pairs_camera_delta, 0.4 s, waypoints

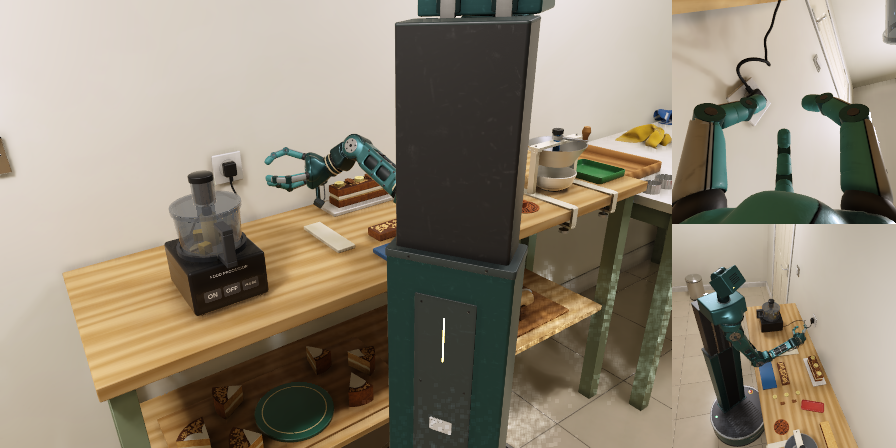R -173 -134 1419, -99 9 -8, 1 -59 -81, 49, tips 0 -33 152, 28 16 152, -29 17 153. Base. Camera 619, -5 -91 -41

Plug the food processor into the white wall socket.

done
